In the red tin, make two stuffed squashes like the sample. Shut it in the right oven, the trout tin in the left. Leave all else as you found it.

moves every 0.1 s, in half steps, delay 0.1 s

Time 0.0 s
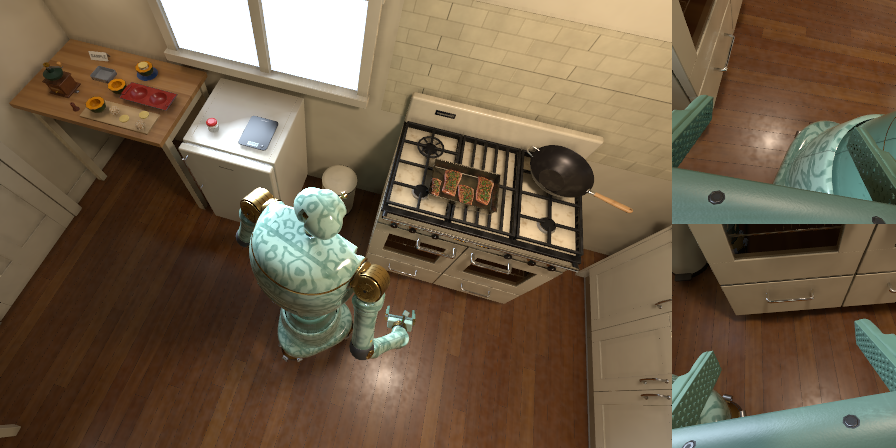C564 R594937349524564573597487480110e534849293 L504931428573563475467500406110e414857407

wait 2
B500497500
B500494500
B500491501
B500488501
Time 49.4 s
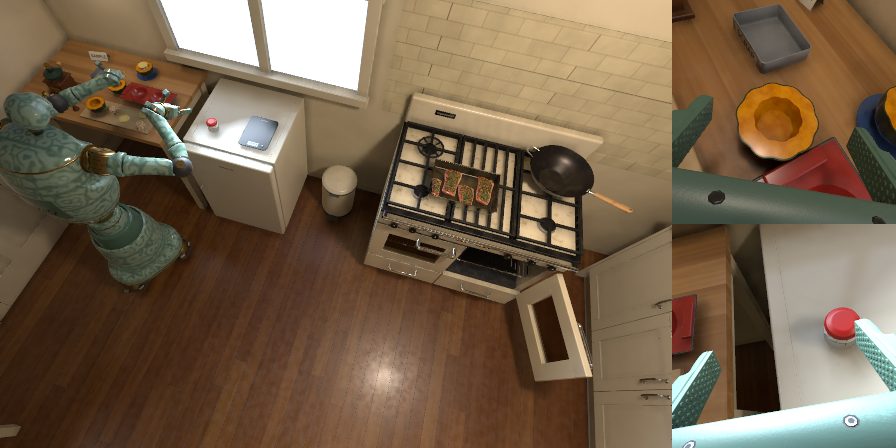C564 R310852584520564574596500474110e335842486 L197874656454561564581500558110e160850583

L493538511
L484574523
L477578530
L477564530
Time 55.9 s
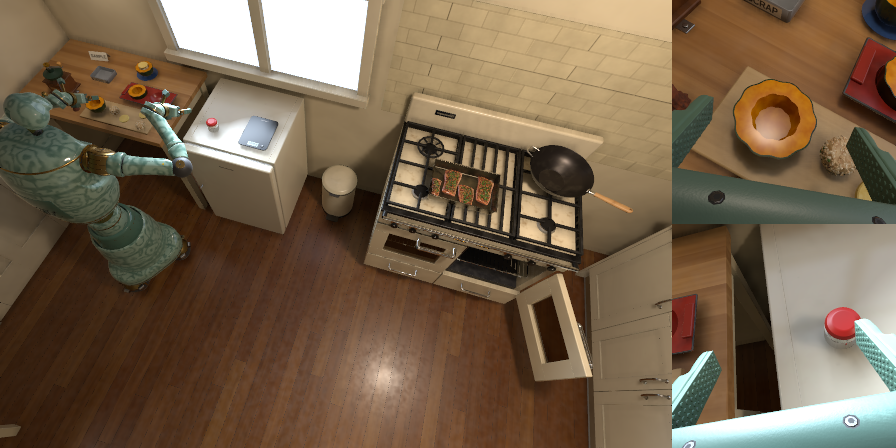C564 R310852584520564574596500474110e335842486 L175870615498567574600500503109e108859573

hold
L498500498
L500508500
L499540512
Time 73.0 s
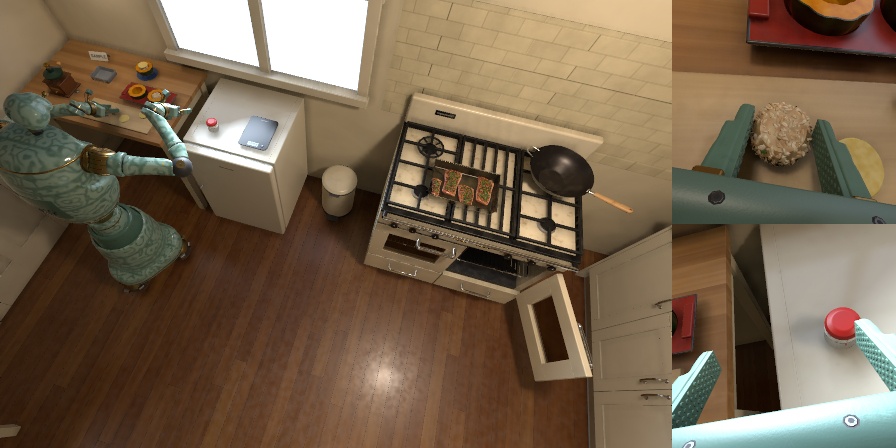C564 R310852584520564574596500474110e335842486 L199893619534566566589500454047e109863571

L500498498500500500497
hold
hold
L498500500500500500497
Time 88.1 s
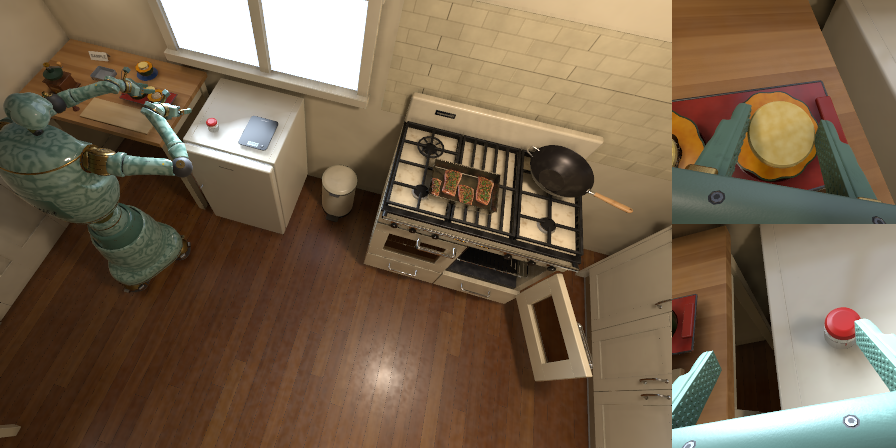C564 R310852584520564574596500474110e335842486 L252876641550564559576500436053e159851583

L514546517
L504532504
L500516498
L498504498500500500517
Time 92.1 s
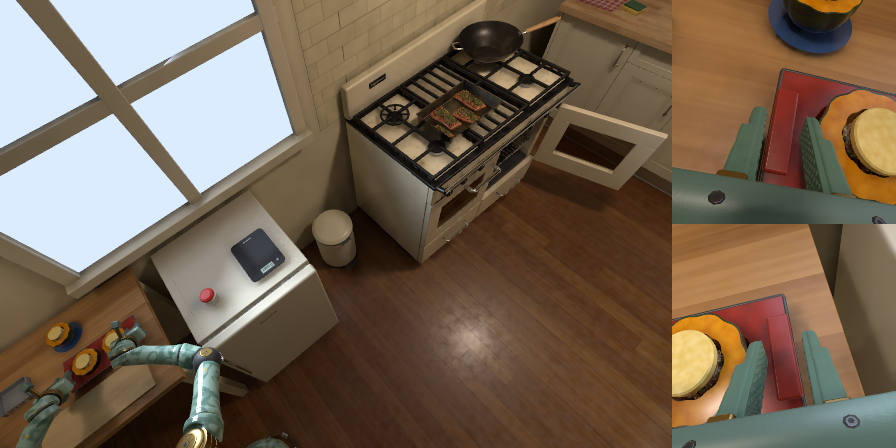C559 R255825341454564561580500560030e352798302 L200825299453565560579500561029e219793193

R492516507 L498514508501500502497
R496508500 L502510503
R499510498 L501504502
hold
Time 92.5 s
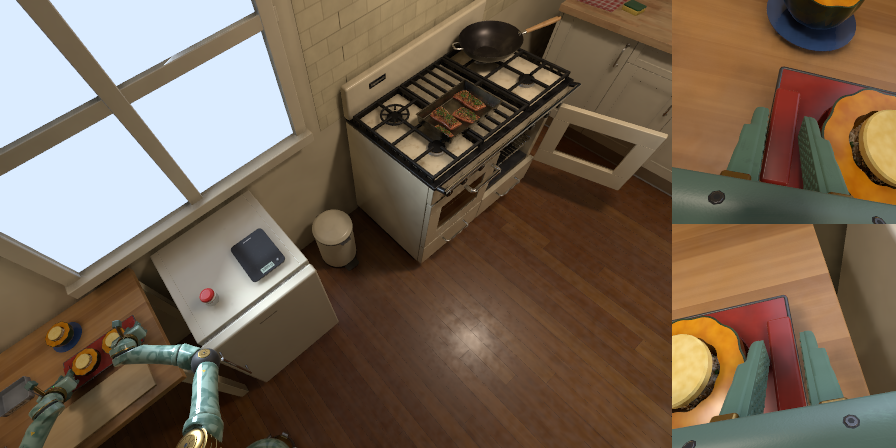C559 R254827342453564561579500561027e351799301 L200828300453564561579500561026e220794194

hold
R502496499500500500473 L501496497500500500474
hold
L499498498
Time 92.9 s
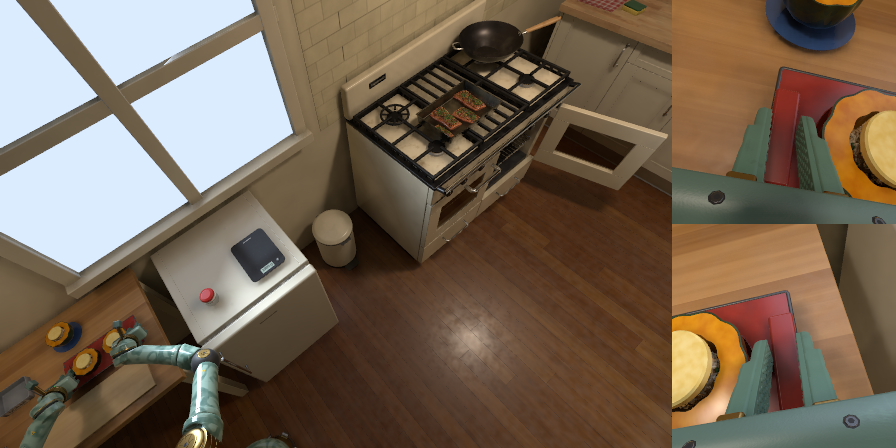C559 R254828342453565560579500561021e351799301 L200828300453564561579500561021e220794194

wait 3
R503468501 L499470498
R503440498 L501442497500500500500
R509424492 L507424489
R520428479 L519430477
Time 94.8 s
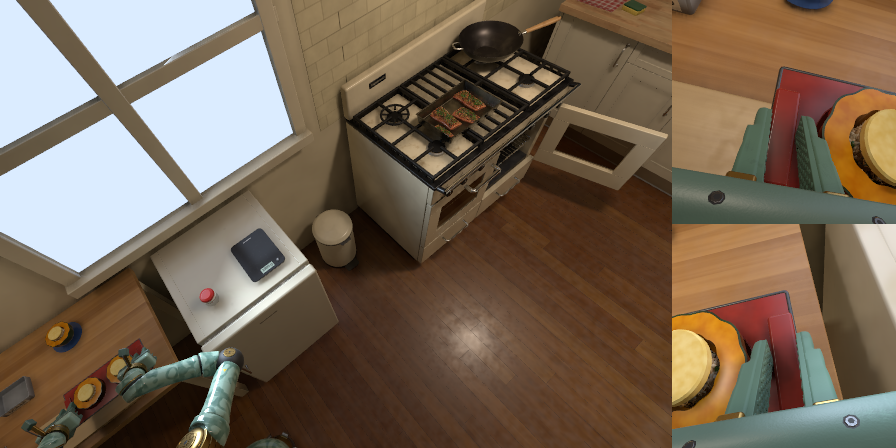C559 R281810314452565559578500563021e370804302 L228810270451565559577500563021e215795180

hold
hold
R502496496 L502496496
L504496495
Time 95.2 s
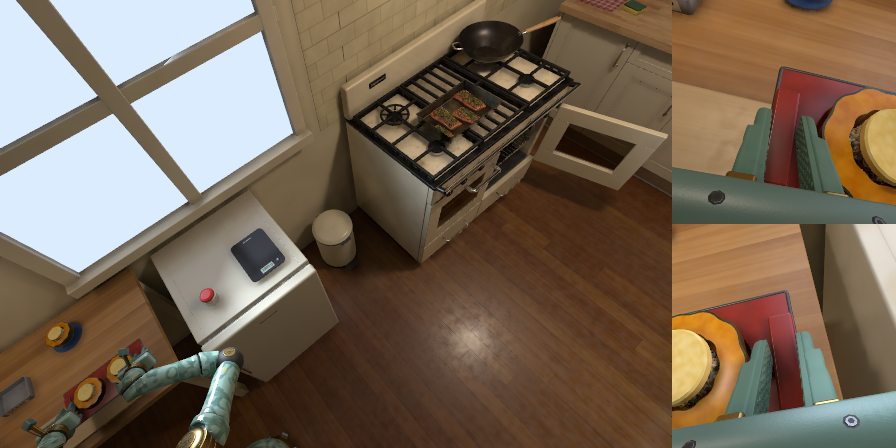C559 R281810314452565559578500563021e370804302 L228810270451564559577500563021e215795180

R501496495
R502496496
hold
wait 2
B499498500
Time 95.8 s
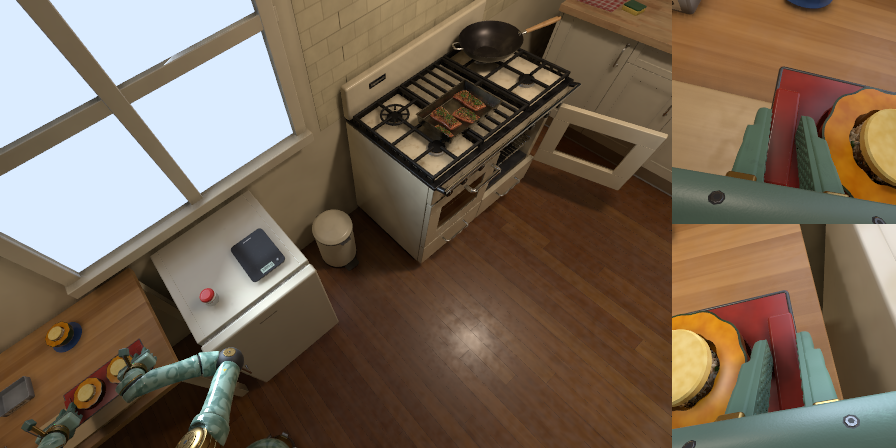C559 R282810313452565559578500563021e370804302 L229810270451564559577500563021e215795180

B499496500
B498494500
B497492500
B497490500
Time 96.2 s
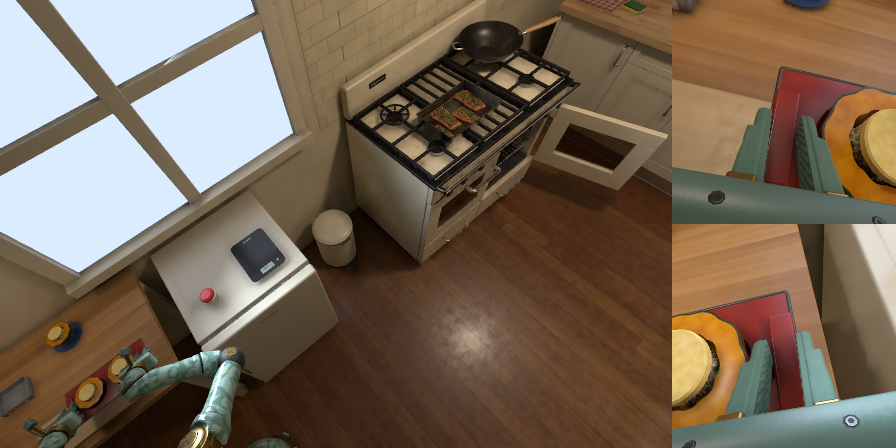C559 R283810314452565559578500563021e373804303 L230810270451564559577500563021e218795181

L503494498 B497488500
B496486499
B495484499
B494482500
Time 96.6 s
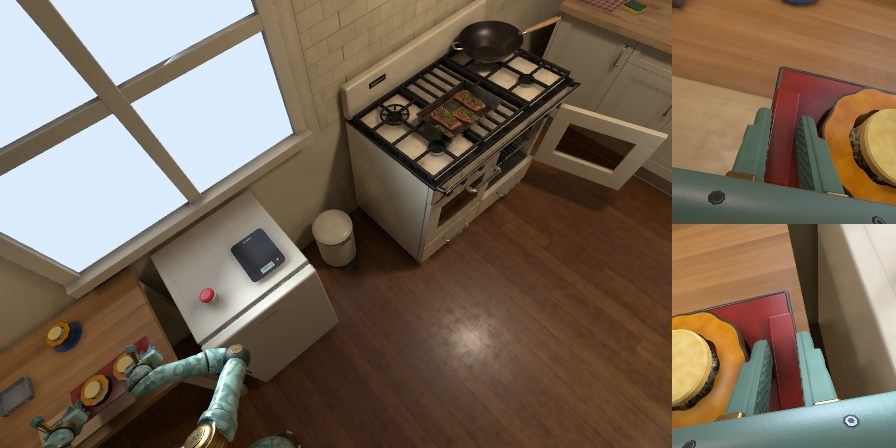C559 R289810316452565559578500563021e379804305 L236810273452564559578501563021e223795184

B493480500
B493478500
B493477499
B492475499
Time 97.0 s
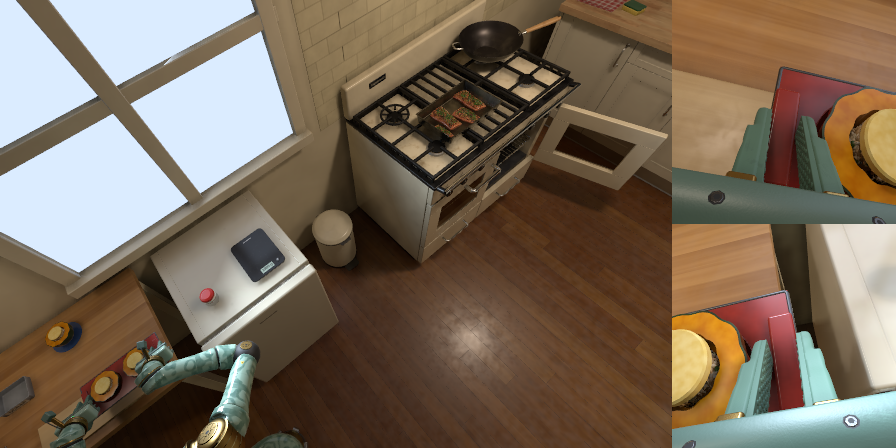C559 R298810320452565559578500563021e388804309 L245810276451564559578501563021e233795187

B491473500
B491471500
B490469499
B490467499
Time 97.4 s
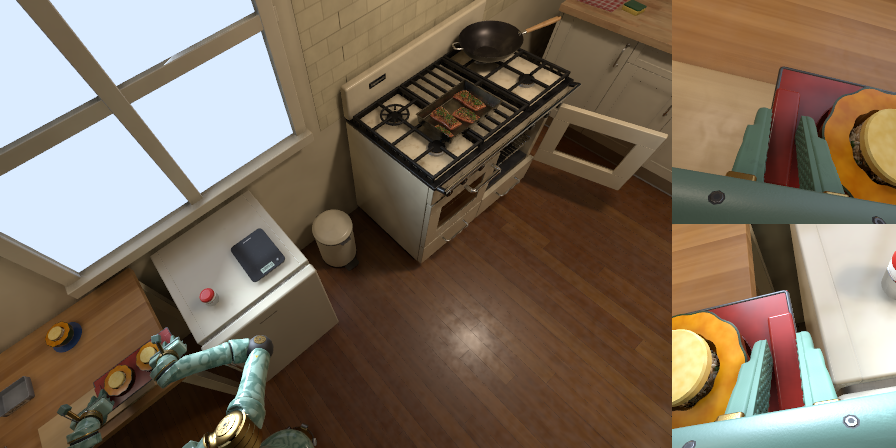C559 R310810324452565559578500562021e401804314 L257810281452564559578501563021e245795192

B489465500
B489464500
B488463499
B488461499
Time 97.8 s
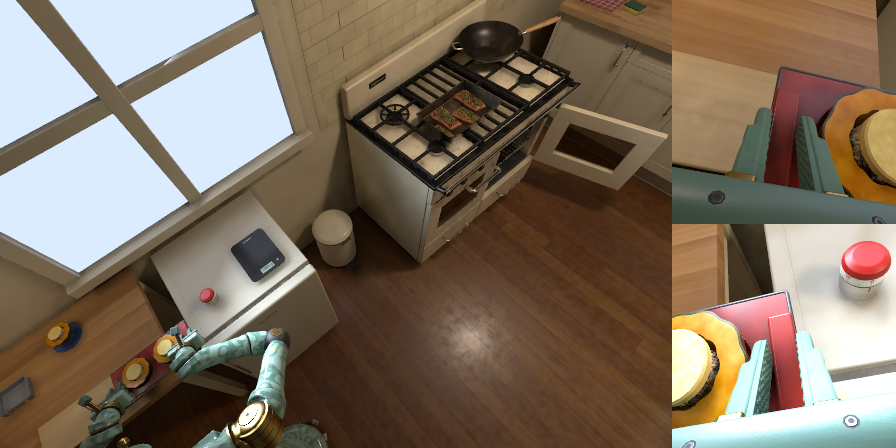C559 R325810330452565559578500562021e416804320 L272810287452564559578501563021e260795198

B487459499
B487458499
B486457499
B486456500
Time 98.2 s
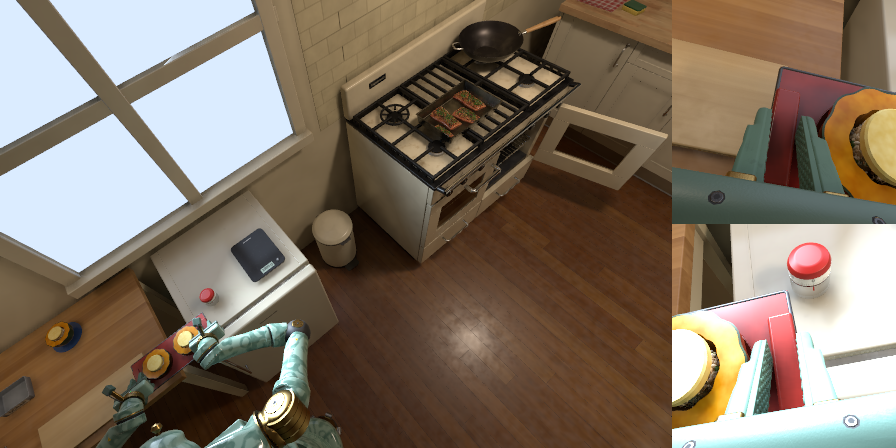C559 R343810338453565560578500562021e435804327 L290810294452564559578501563021e278795206

B486454500
B485453499
B484452499
B484451499
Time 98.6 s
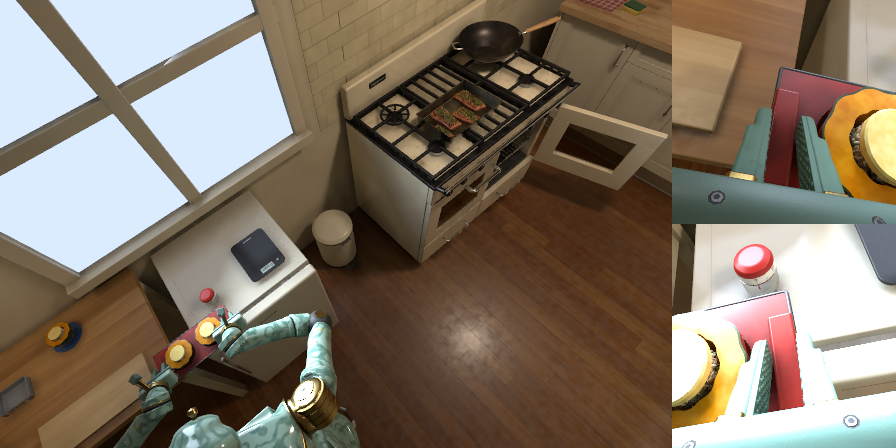C559 R363810345453565560579501562021e455804334 L310810302452564559578501562021e298795214

B484449499
B484448499
B484448499
B483447499
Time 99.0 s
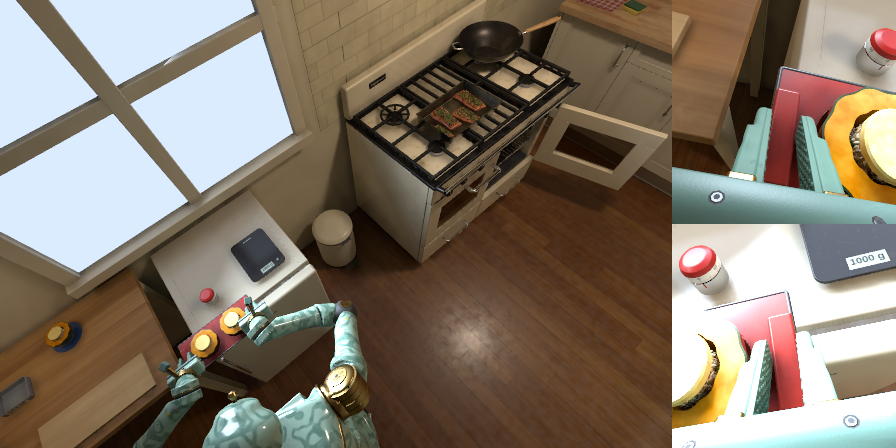C559 R386810354453565560579501562021e477804343 L332810311452564560578501562021e320795223

B483446499
B483445499
B483445499
B482445499
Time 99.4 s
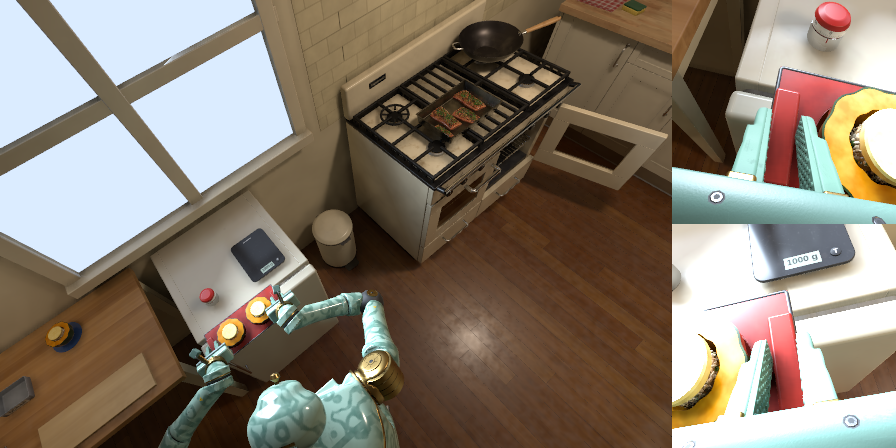C559 R409810363453565560579500561021e501804351 L356810320452564560579501562021e344795232

B482444499
B482444499
B482443499
B482443499
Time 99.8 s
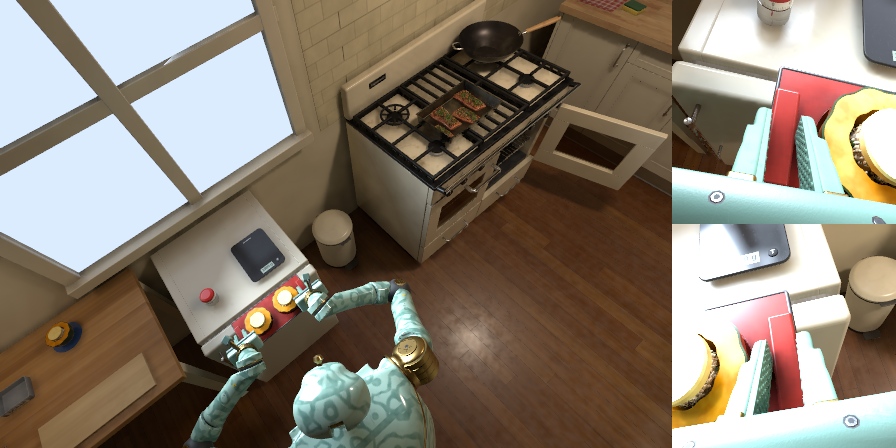C559 R434810372453565560579500561021e526804360 L380810329453564560579501562021e368795241

B482443499
B482443499
B482442499
B482443499
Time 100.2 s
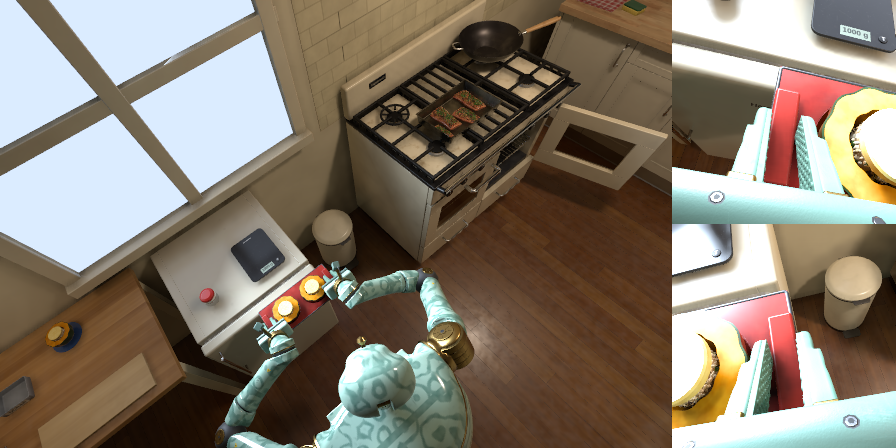C559 R459810381453565560579500561021e551804369 L405810339453564560579501561021e393795251

B482442499
B482442499
B482443499
B482443499
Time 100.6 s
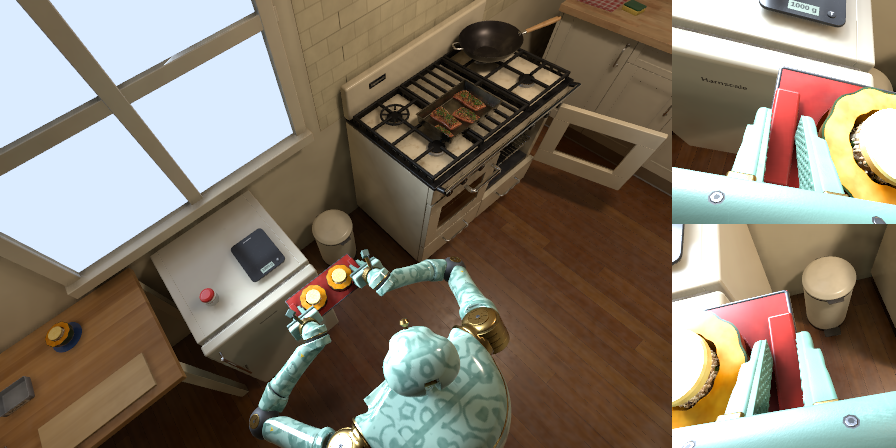C559 R484810391453565560579500561021e576804379 L430810348453564560579501561021e418795260

B482444499
B482445499
B482445499
B483445499
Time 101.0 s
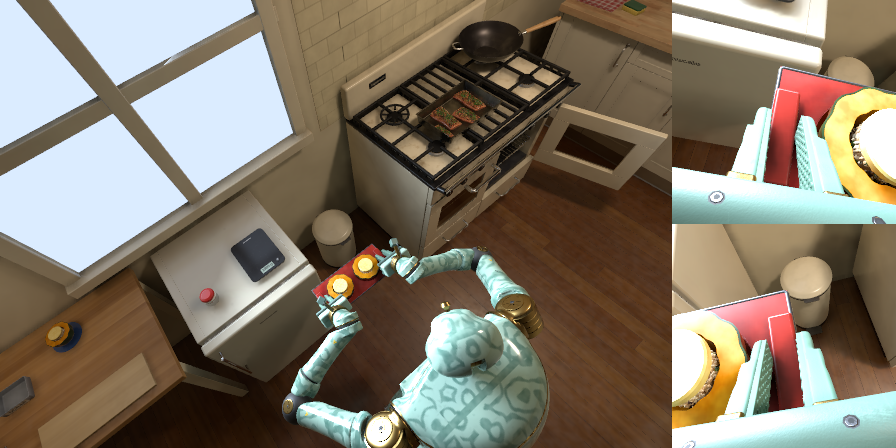C559 R509810400454565560580500561021e600804387 L455810357453564560579501561021e442795269

B483445499
B483446499
B484448499
B484449499
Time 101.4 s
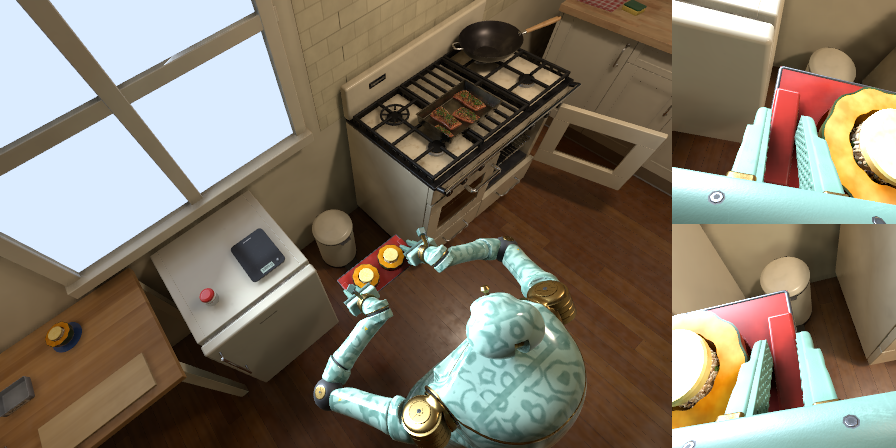C559 R533810409454565561580500560021e624804396 L478810366453564561580501561021e465795278

B484450499
B484450499
B485451500
B485452500
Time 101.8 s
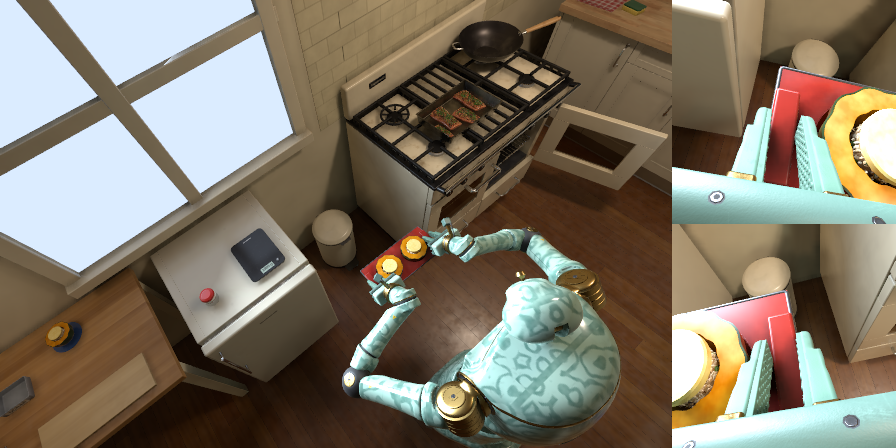C559 R555810416454565561580500560021e646804403 L500810374453564561580501560021e487795286

B485454499
B486455499
B486456499
B486457499
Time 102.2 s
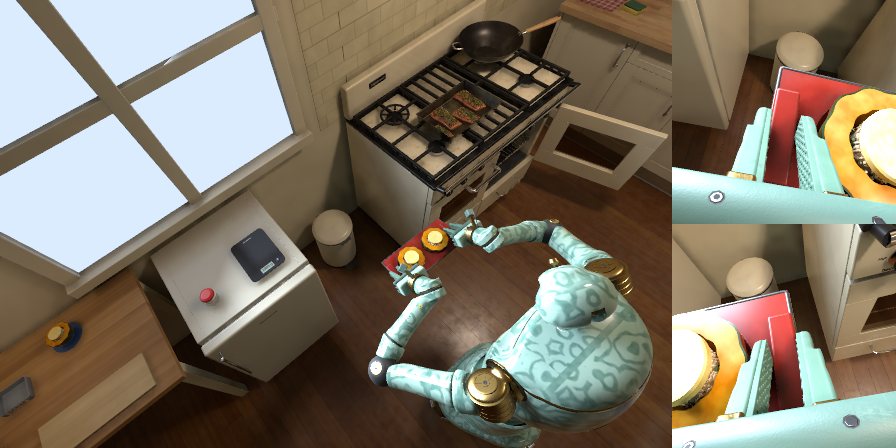C559 R575810424454565561580500560021e666804410 L520810382454564561580501560021e506795294

B487459499
B488461500
B488462500
B488463499
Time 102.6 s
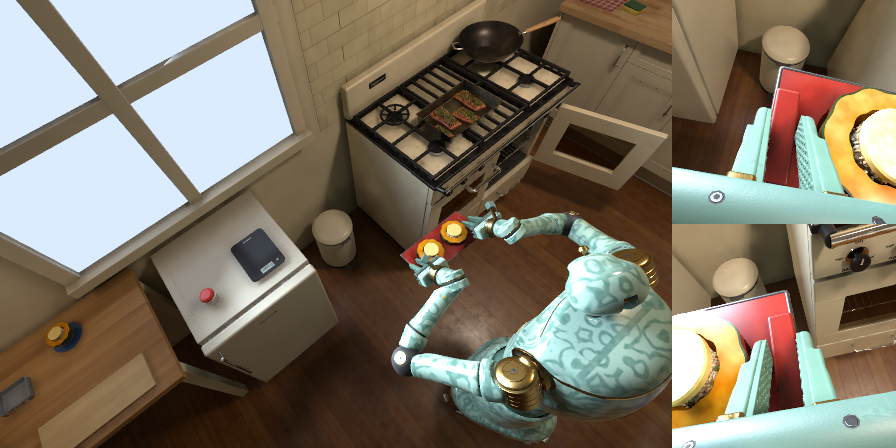C559 R593810430454565561580500560021e683804416 L538810388454564561580501560021e523795300

B489465499
B490467499
B490468500
B490470500
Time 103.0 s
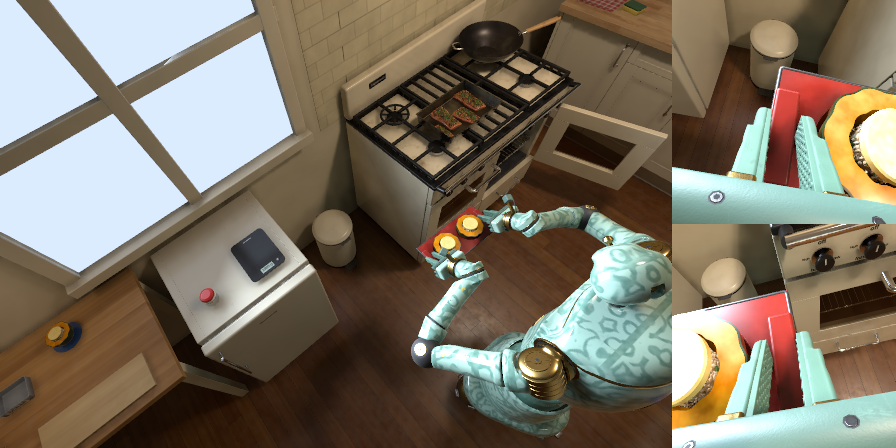C559 R608810435454565561580500560021e698804421 L553810394454564561580501560021e538795305

B491472499
B492474499
B492476500
B493478500
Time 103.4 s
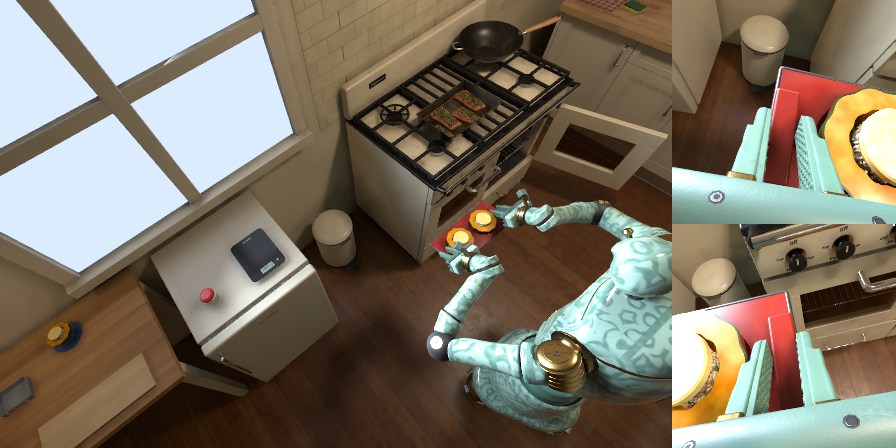C559 R620810440454565561580500559021e710804425 L566810398454564561580501560021e550795309

B494479499
B494481499
B495483500
B495485500
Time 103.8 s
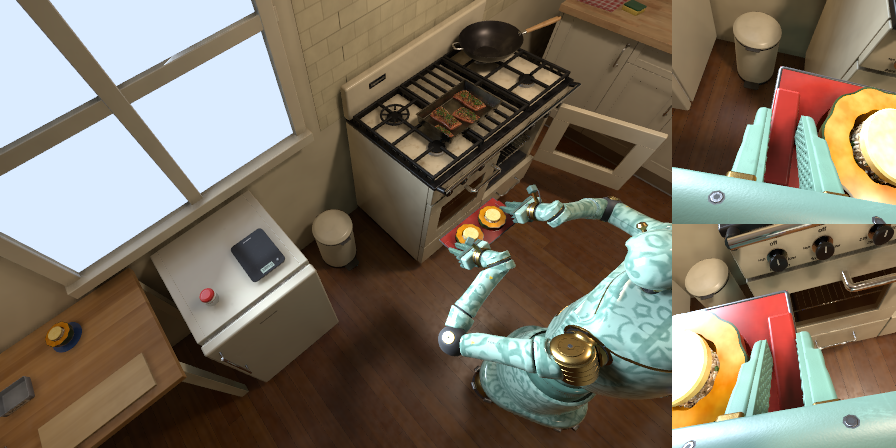C559 R629810443455565561580500559021e718804428 L574810401454564561580501560021e558795313

B496487500
B497490500
B497492500
L501496497502500499500 B498493500
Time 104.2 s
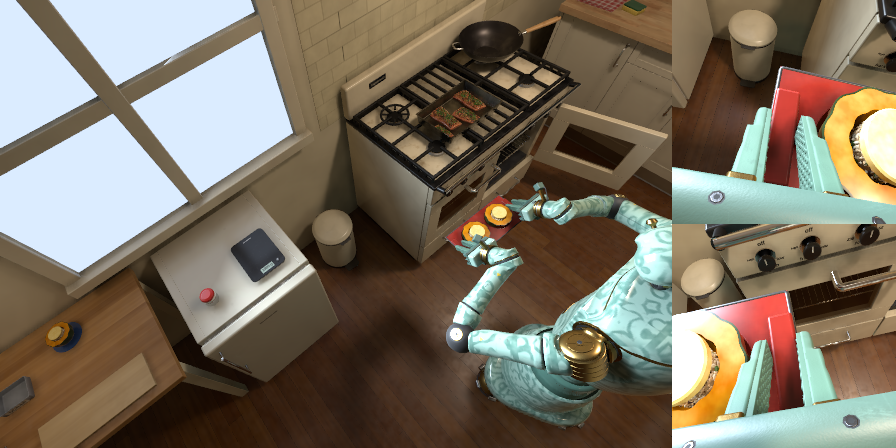C559 R634810445455565561580500559021e723804430 L580810403454564561580501560021e563795314

B499495500
B499497500
B500497499
B502492499
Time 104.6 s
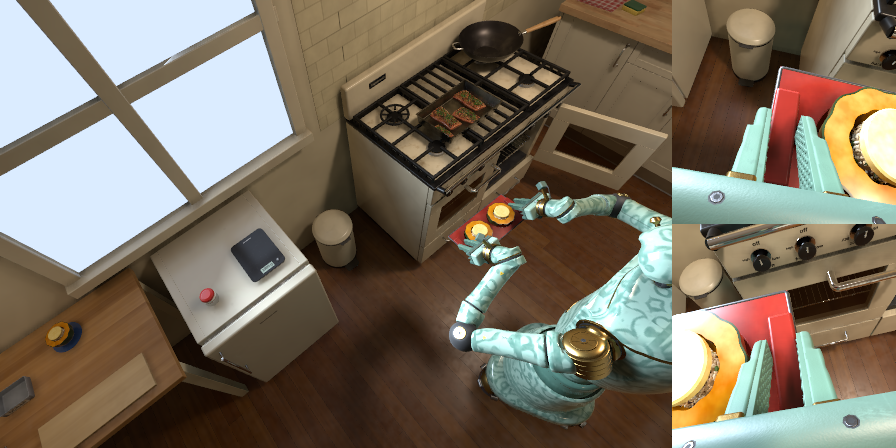C559 R636810445455565561580500559021e725804430 L582810404454564561580500560021e564795315

B505482498
B508471496
B511461494
B514454494
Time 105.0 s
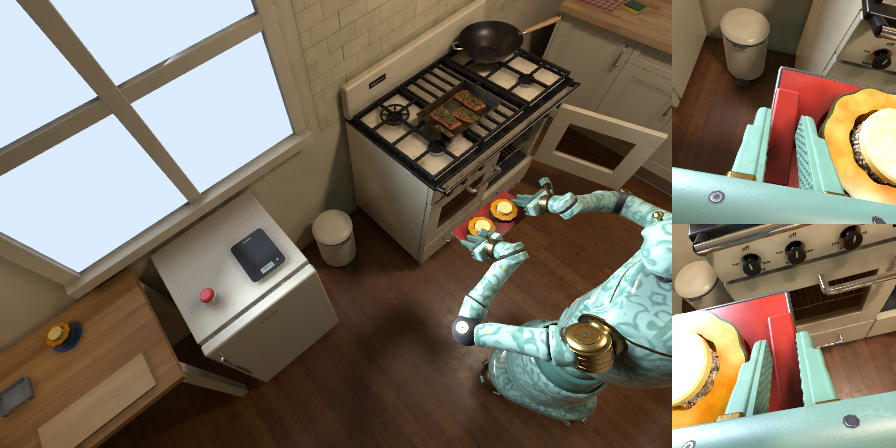C559 R643810453455565562581500559021e734804439 L588810412455564562581500559021e572795326

B516446493
B517441492
B518437491
B518436491
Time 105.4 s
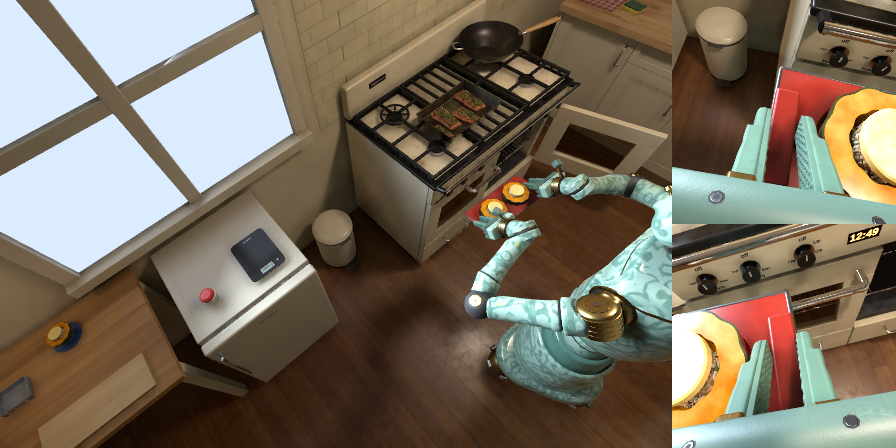C559 R662810474457565563582500557021e752804459 L606810434456564563582500557021e588795350

L502496499 B518437492
B517440492
B516445492
B514450493
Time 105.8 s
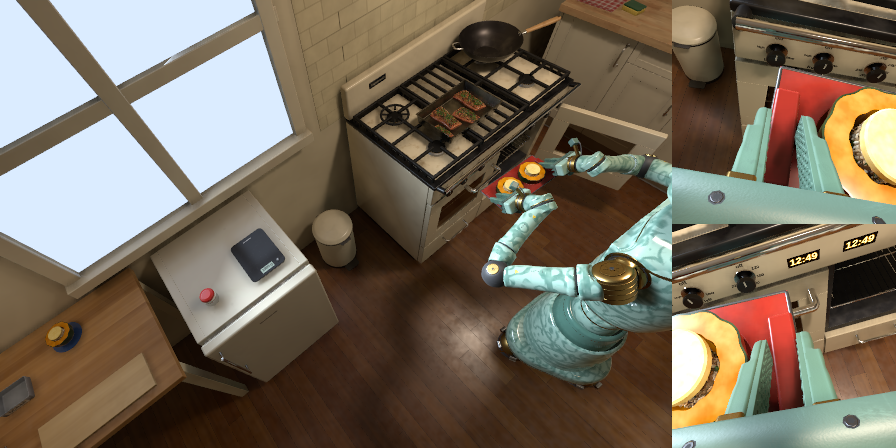C559 R683810497458565564584500555021e773804479 L626810459458564564584500555021e606795374

B512458495
B510467496
B507477497
B503487498
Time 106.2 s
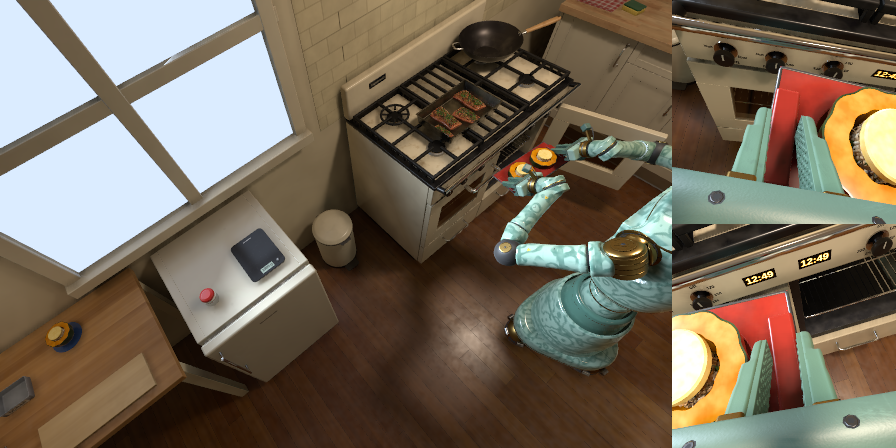C559 R697810512459565564585501553021e785804491 L639810474459564564584500554021e616795387

hold
hold
hold
hold
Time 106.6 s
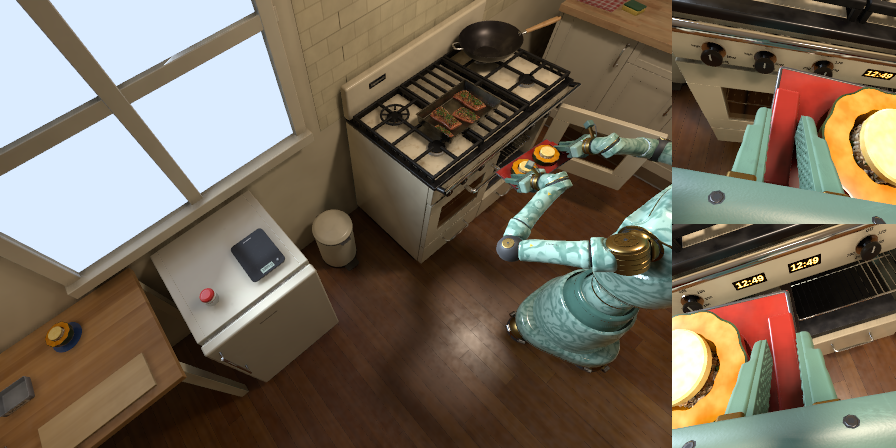C559 R698810513459565564585500553021e785804491 L641810475459564565585500553021e617795388

hold
hold
hold
hold
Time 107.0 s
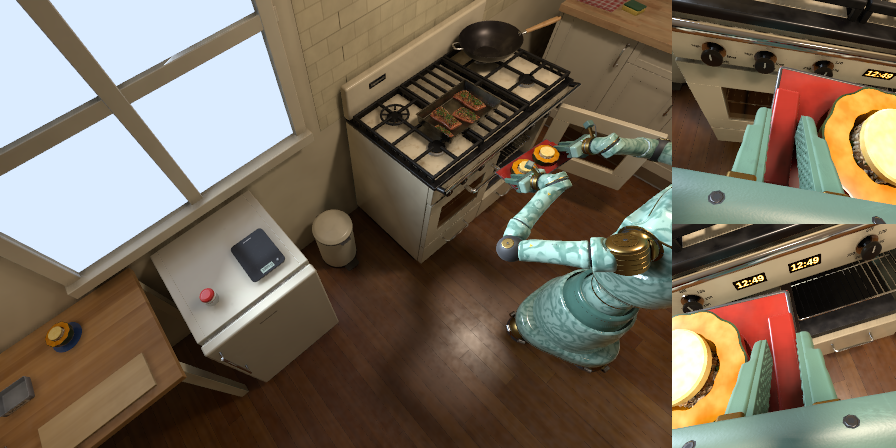C559 R698810513459565564585500553021e786804491 L641810476459564565585500553021e617795388

hold
R509534504500496500500 L515534494501496502500
R517572509500492500500 L527572491501492502500
R523590512501490502500 L534590492501492502500
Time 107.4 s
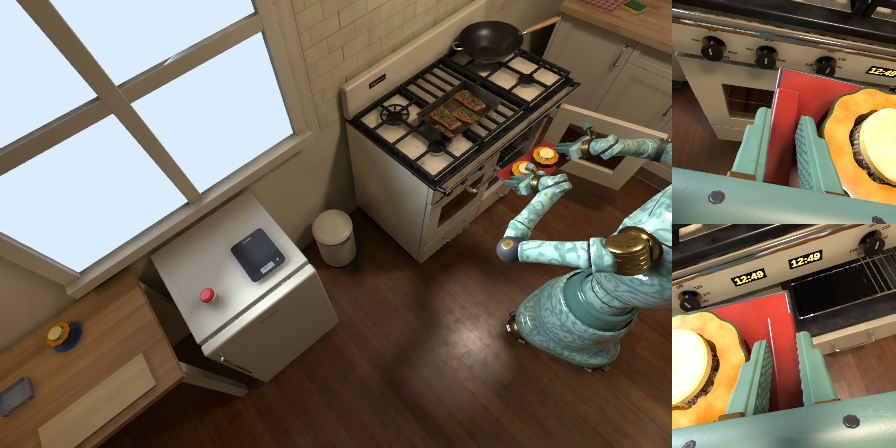C559 R700818514457565563583500556021e791805490 L643818475457564564583500556021e619799388

R522588510503492501500 L533586490501492502500
R520588511502492499500 L532588488500492500500
R520588511502492499500 L533588490500490500500
R521588513503492501500 L534588492501490502500
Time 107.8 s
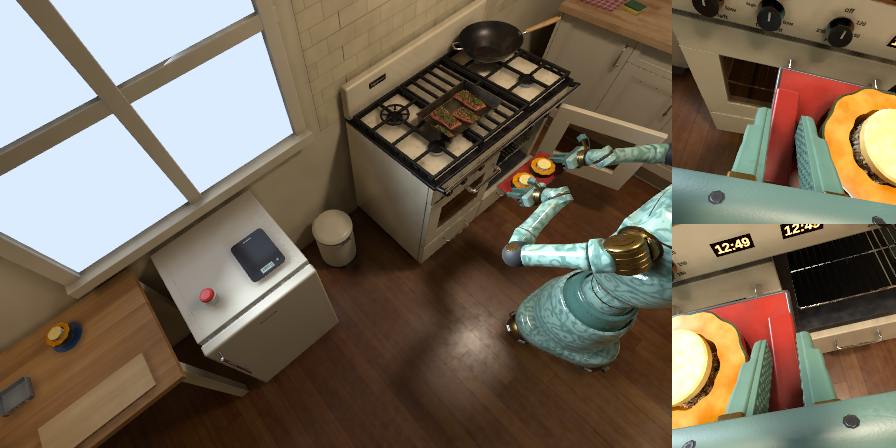C559 R703838517452564560578501562021e802807487 L650838474452564561579500562021e627809388

R520588511503492501500 L533588490501492502500
R519588510502492499500 L533588490500492500500
R520588511502492499500 L535590489500492500500
R520588511503492501500 L536588491500492500500
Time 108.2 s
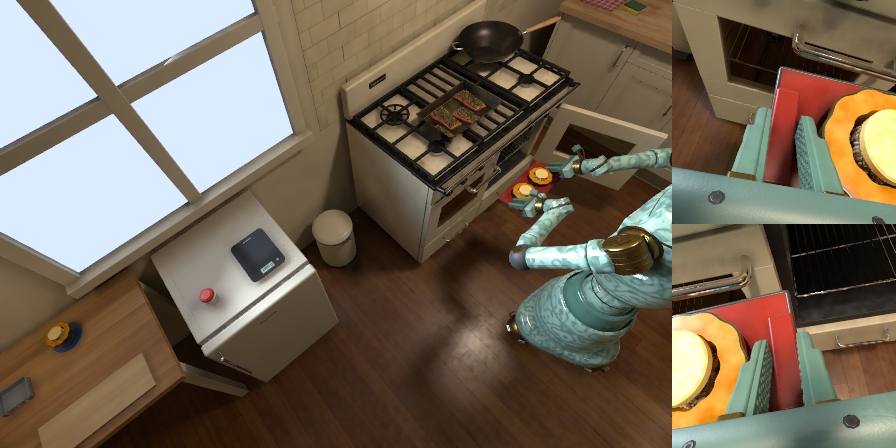C559 R707858519447564556573501568021e807809483 L657858473448563557574500568021e636818388

R520588511503492501500 L536586491501492502500e546528512
R520588511502492499500 L535588489500490500500
R519582510502492499500 L532582491500492500500
R515550505 L519550493
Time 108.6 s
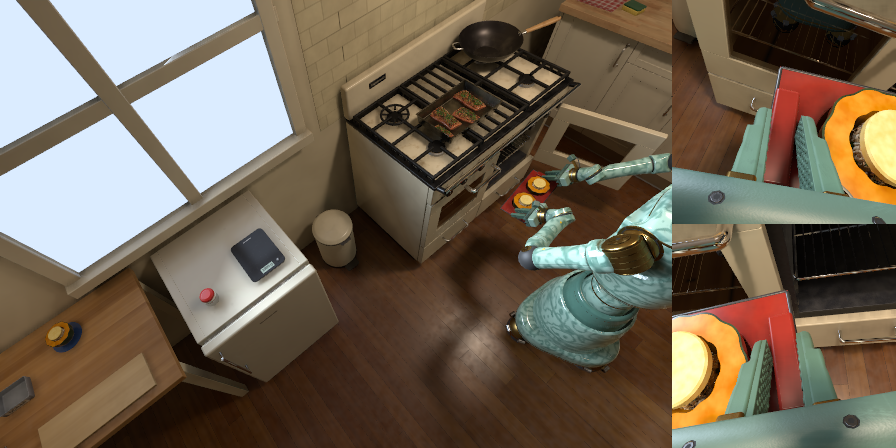C559 R710877522443563552568501573021e807812480 L664877472443562554569500573021e647824391

hold
R503496501
hold
R504498502 L501498497
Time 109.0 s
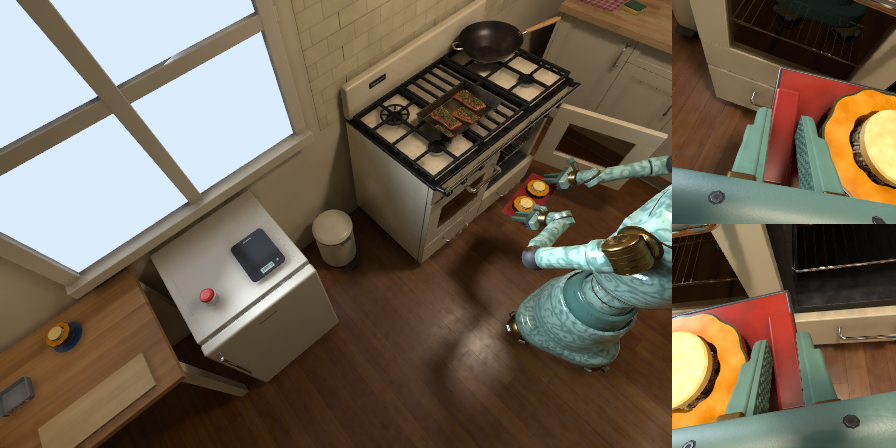C559 R711879521443563552568501574021e807813480 L665879471443563553568500573021e648824391

R504506502e500508500 L501506497e506514494
R503518501e500520504 L501518495498500501500e511536487
R503532501e501534506 L501532495e512554481
R502542503e500542507 L501542497e513562483
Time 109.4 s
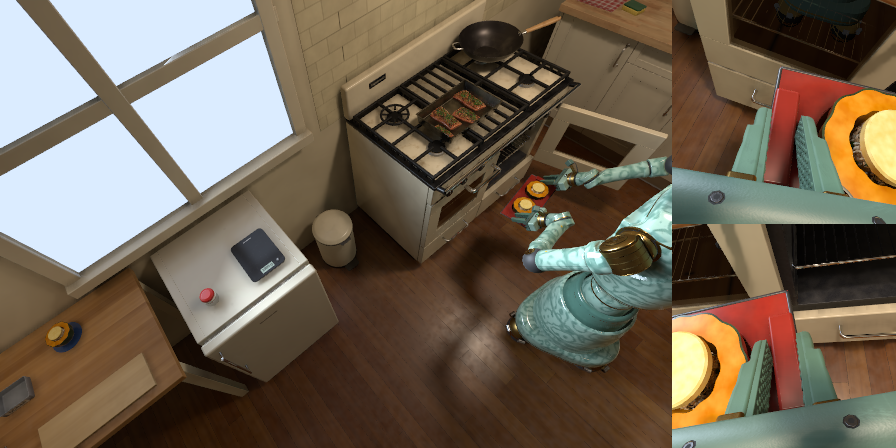C559 R711884521443564552568501574021e806817480 L665884471443563553568500573021e650831389

R502550503502502499500e499548505 L501550497e514562485
R503548501e500548504 L500550496e511560487
R503540501e503546505 L500542496e507556489
R501534502e504542507 L500536496e506554490
